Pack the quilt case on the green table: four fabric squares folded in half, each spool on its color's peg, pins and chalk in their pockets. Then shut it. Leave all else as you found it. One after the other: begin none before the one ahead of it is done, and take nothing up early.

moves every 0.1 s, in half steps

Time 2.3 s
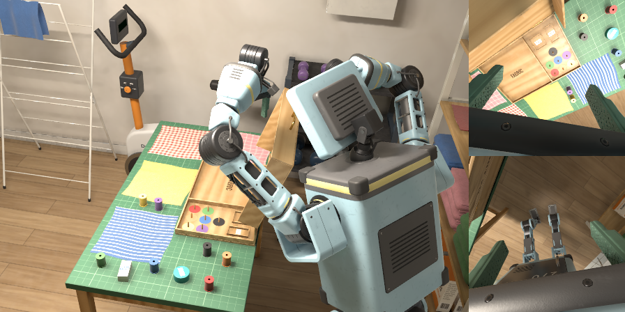C535 R592718615499600500582501558110e662684644 L521696585501600500418501442110e499678520

hold
L500500500500474500500
L500500500500434500500
L500500500500410500500e514480484
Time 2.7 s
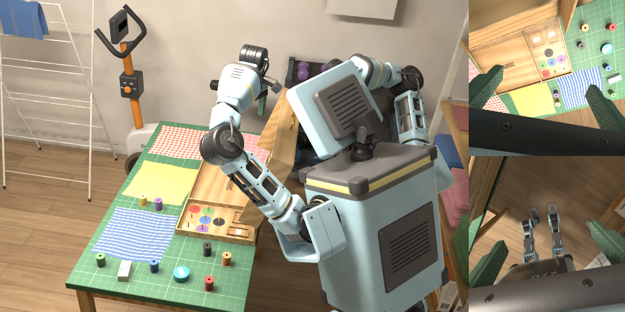C535 R592718615499600500582501558110e662684644 L521696585501600500434500425110e499677520

L500500500500402500500
L500500500502400499500
L500500500503402501500e505492493
L500500500500402500500e498502501
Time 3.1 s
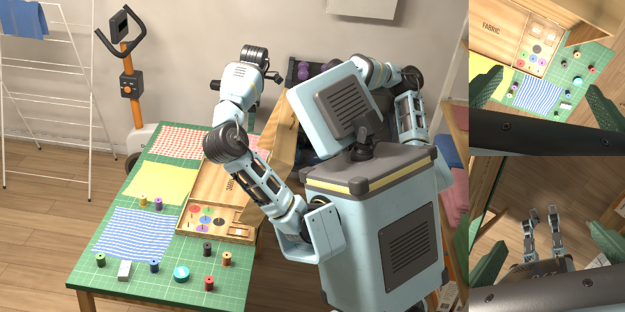C535 R592718615499600500582501558110e662684644 L521696585500600501503501400110e502673517

L500500500500402500500
L500500500500402500500e500500500
L500500500500402500500
L500500500502402499500e500500500
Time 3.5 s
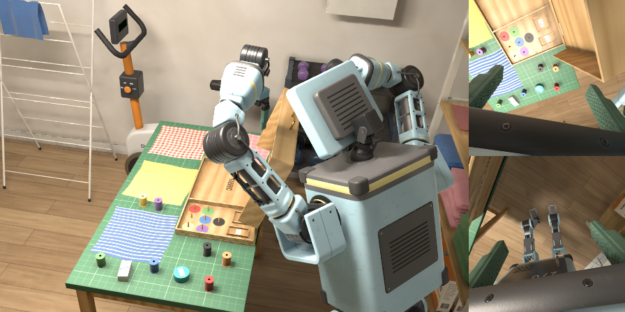C535 R592718615499600500582501558110e662684644 L521696585500600500577500436110e502673517

L500500500503402501500e496504502
L500500500501428502500
L500500500500468500500e497504504
hold
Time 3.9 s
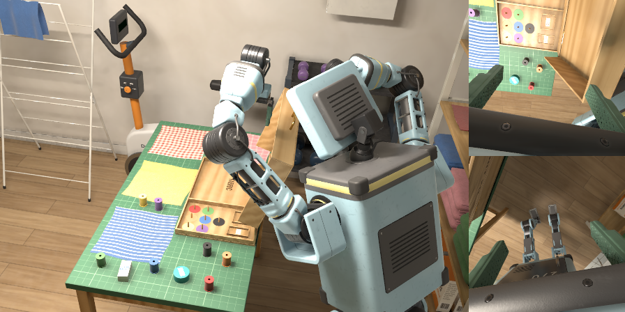C535 R592718615499600500582501558110e662684644 L521696585500600501596501473110e502674517

hold
L500500500500500500500
L500500500 B498501499
B494502496
B488504491
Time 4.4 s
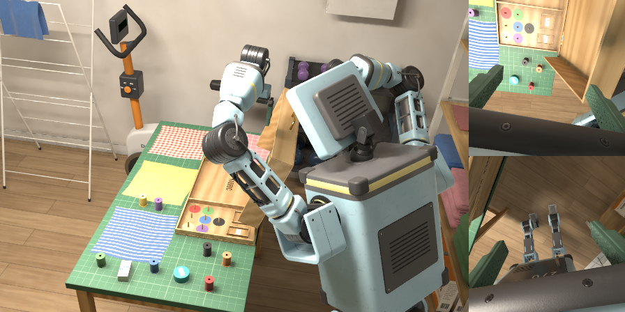C535 R593718614499600500582501557110e663684643 L521696585500600501596500473110e502674517

B481507487
L502498495 B475510483
B469512479
B464514475
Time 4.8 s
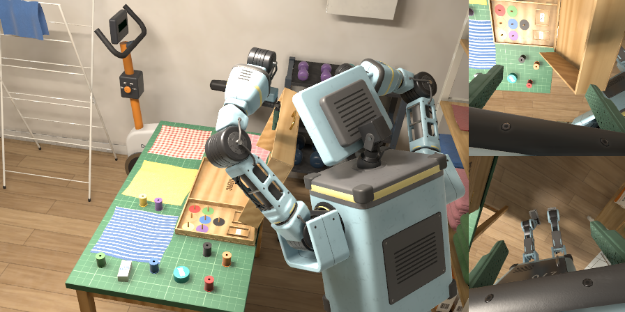C535 R600718605499600500585501553110e671684630 L527696579500600501595500468110e504674512

B458516471
B454518468
B450520465
B446521462
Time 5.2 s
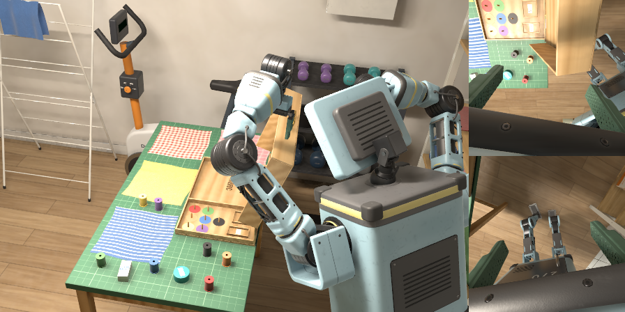C535 R613718585499600500589501545110e685684603 L538696567500600501591501459110e508674502

B443523460
B441524459
B437525456
B435526455
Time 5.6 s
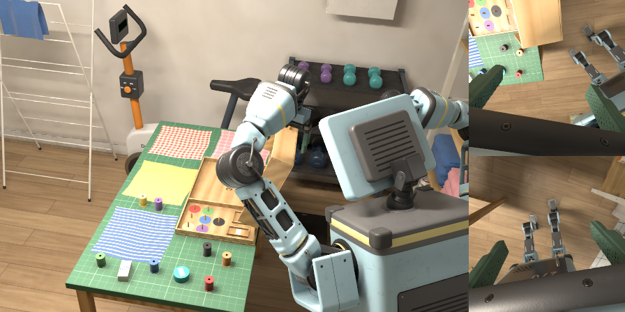C535 R626718558499600500594501533110e700684567 L549696549500600501585500447110e512674489

B434527454
B434527454
B434528453
B434527453
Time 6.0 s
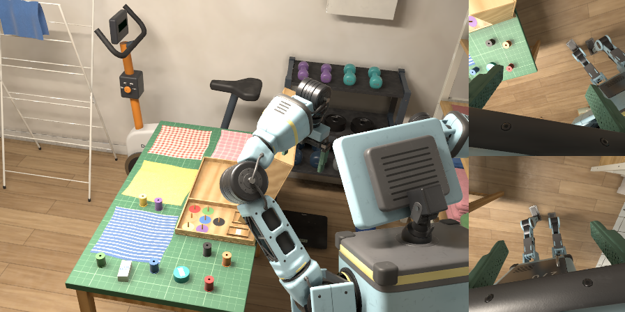C535 R636718526499600500598501519110e711684524 L559696528500600501577501436110e513674474

B435526455
B437525456
B439525457
B441524459
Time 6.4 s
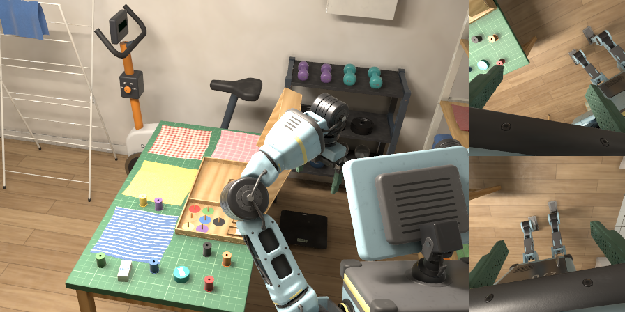C535 R642718494499600501600501505110e716684482 L566696506500600501567501426110e513674459

B445523461
B449521464
B452518467
B457516470
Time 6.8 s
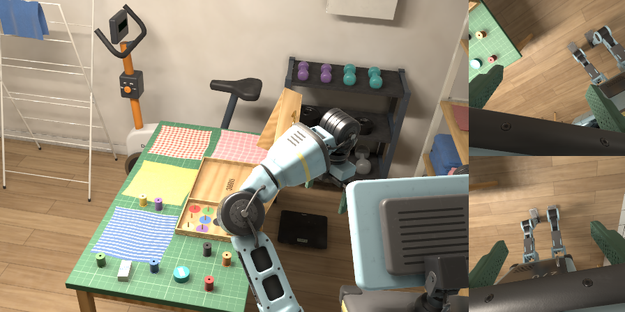C535 R643718467499600501600501494110e716684446 L569696488500600501558501419110e511674447

B462515473
B467513477
B473510481
B479508485
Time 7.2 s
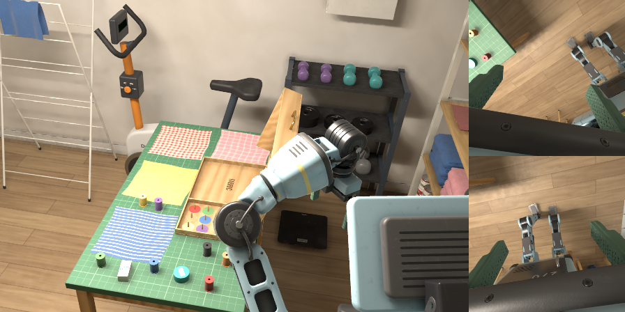C535 R642718450500600501599500487110e713684424 L569696476500600501552501415110e510674440

B484506489
B491503494
hold
B500501500
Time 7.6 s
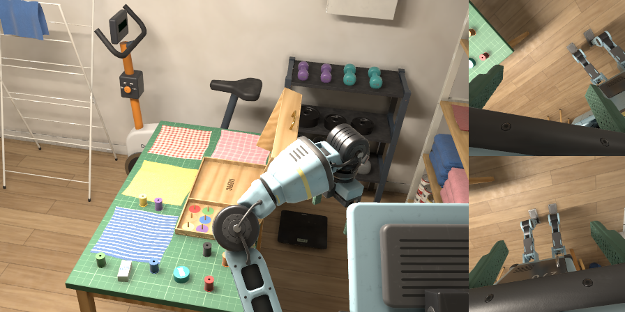C535 R642718444500600501599501485110e712684417 L570696472500600501550501414110e509674438

B500503500
B499506500
B499508500
B499510500
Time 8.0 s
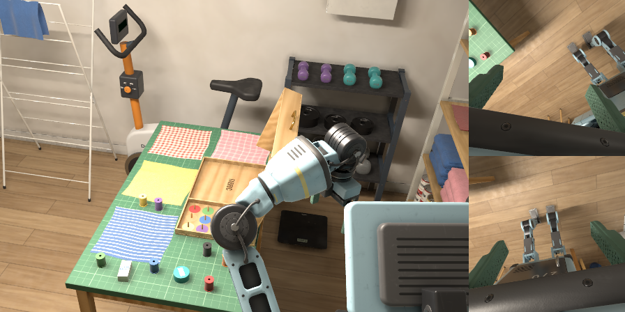C535 R640718445499600501599501485110e710684418 L569696473500600501550501414110e507674438

B500512500
B500513500
B500515500
B499517500
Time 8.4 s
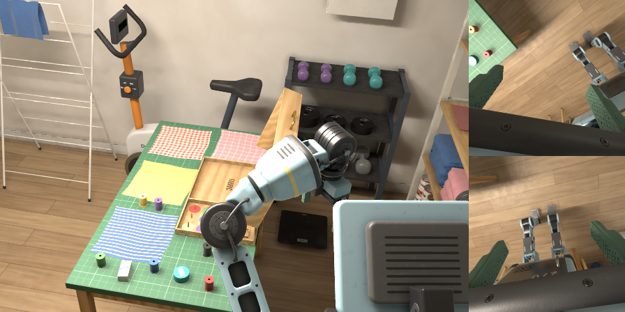C535 R635718446499600501599501485110e704684419 L563696474500600501550501414110e501674439

B499520500
B499522500
B499523500
B499525500
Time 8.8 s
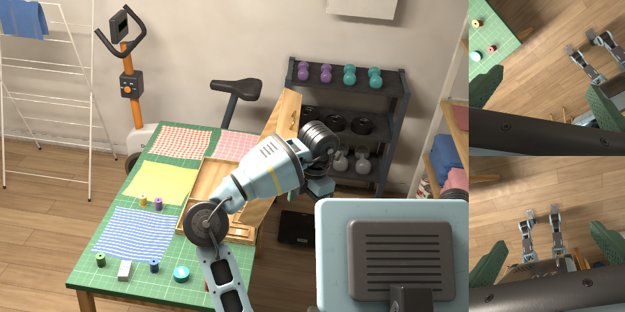C535 R625718447500600501599501485110e695684420 L553696475500600501550501414110e492674440

B500526499
B500528499
B499529500
B499531500
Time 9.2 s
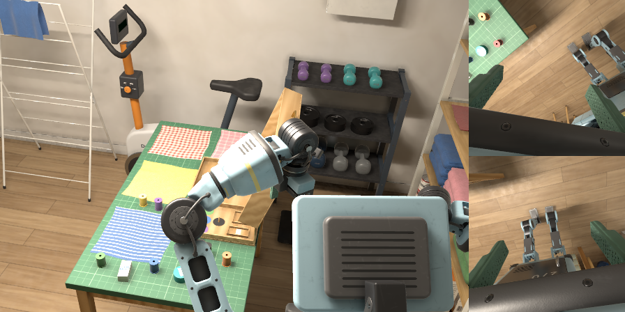C535 R615718448499600501599501485110e683684421 L543696477500600501550501414110e480674442

B499532500
B499533500
B499535500
B499536500
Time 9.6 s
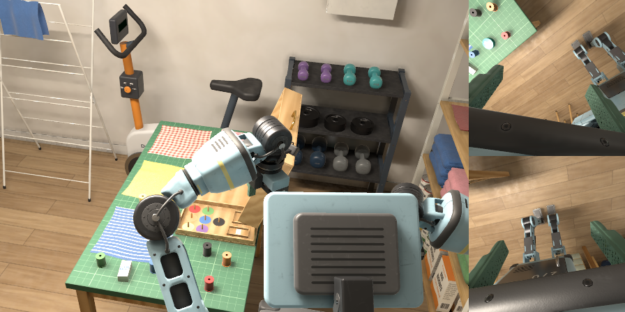C535 R598718450499600501599501485110e668684423 L526696479500600501550501414110e465674443

B499537500
B499537500
B499538500
B499539500
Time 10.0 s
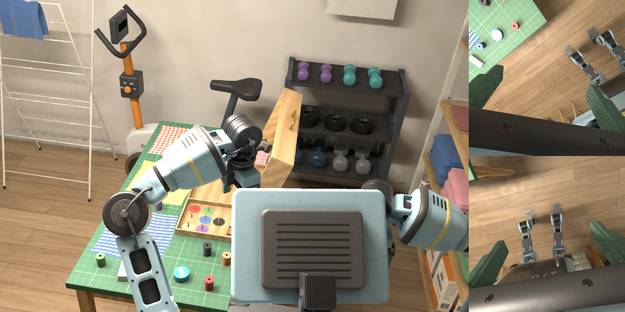C535 R582718452499600501599501485110e652684425 L510696481500600501550501414110e449674445

B498539500
B498539500
B499540500
B499540499
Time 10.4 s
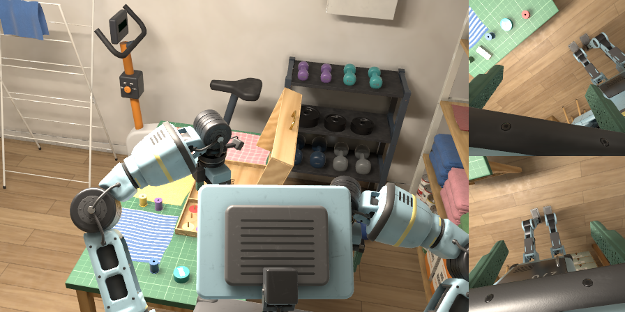C535 R565718454499600501599501485110e635684427 L493696482500600501550501414110e431674448

B499540499
B499540500
B499539500
B499539500
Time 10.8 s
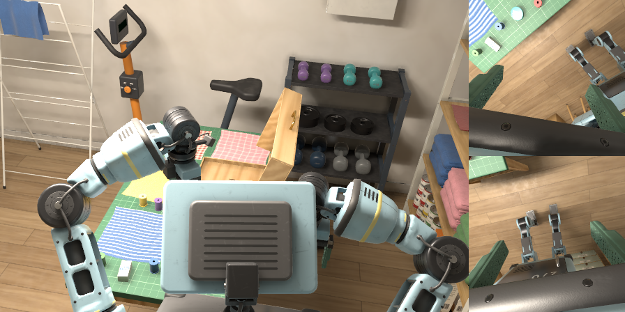C535 R547718457500600501599501484110e617684429 L475696485500600501550501413110e414674450

B499539500
B499539500
B499538500
B499537500
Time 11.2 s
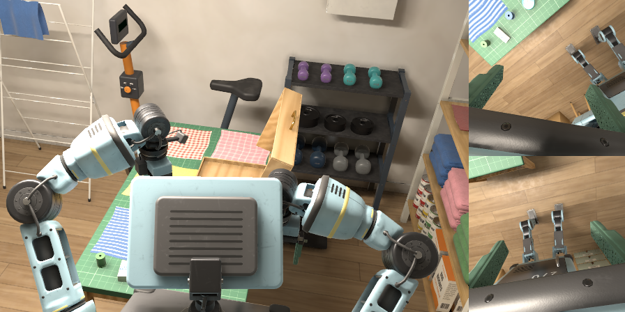C535 R530718459500600501599501484110e600684431 L458696487500600501550501413110e397674452

B499536500
B499535500
B499535500
B499534500
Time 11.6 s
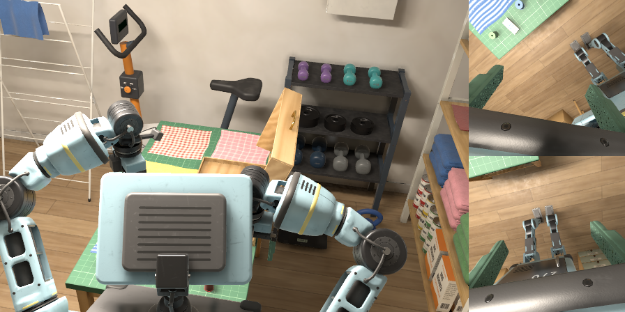C535 R514718461500600501599501484110e585684433 L443696489500600501550501413110e381674454

B499533500
B499531500
B499530499
B499528499
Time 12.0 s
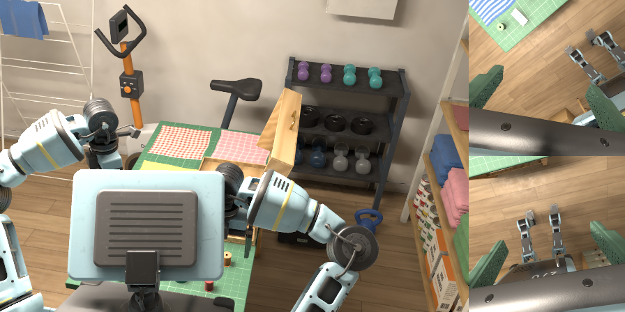C535 R500718463500600501599501484110e571684435 L429696491500600501550501413110e367674456

B499526500
B499525500
B499523500
B499521500
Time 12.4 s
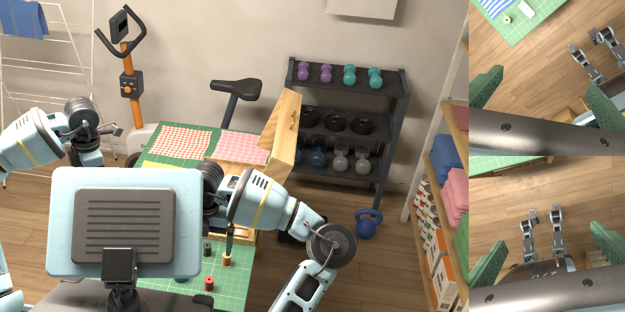C535 R491718464500600501599501484110e560684436 L419696492500600501550501413110e356674457

B500520500
B500518500
B499516500
B499514500
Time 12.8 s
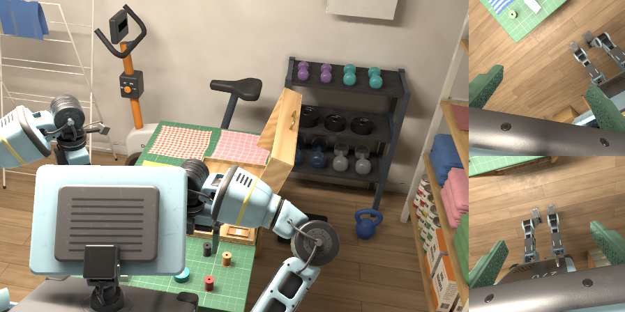C535 R481718465500600501599500484110e552684437 L410696494500600501550500413110e348674458

B500512500
B500509500
B500508500
B500506500
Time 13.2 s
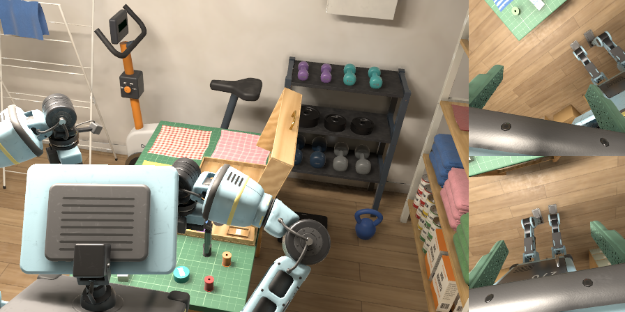C535 R477718466500600501599501484110e547684438 L405696494500600501550500413110e344674459

B500504500
hold
hold
hold
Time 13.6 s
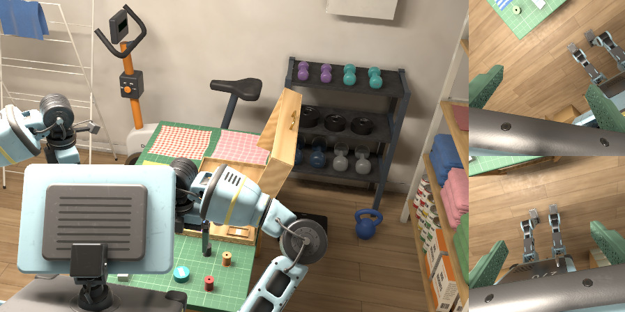C535 R476718466500600501599501484110e546684438 L404696494500600501550501413110e343674459

B500501500
B500504499
B500508498
B500512496
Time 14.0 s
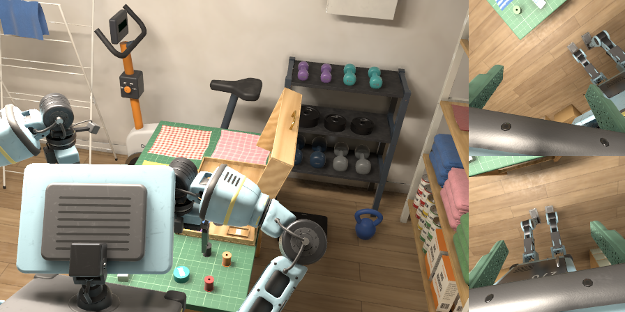C535 R475718466499600501599501484110e545684438 L403696495500600501550501413110e342674460

B501516495
B501519494
B501523493
B501526492
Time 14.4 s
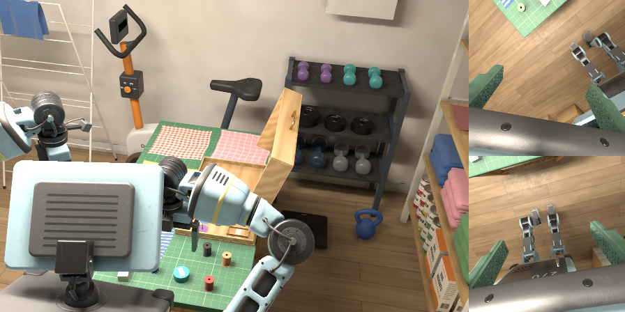C535 R468718467499600501598501482110e538684438 L397696497500600501548501412110e335674463

B501529491
B501531490
B501534489
B501535489
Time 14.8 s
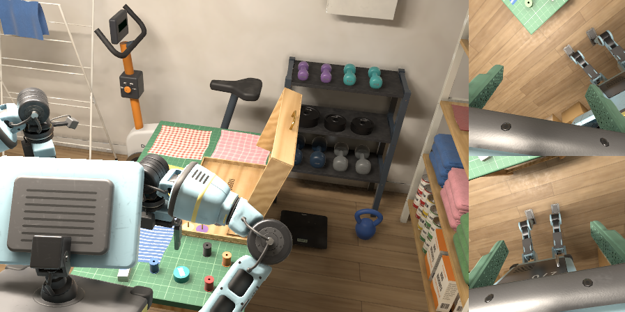C535 R457718468499600501598501479110e526684437 L387696501500600501545501411110e324674469

B501536489
B501537489
B501537488
B501537488
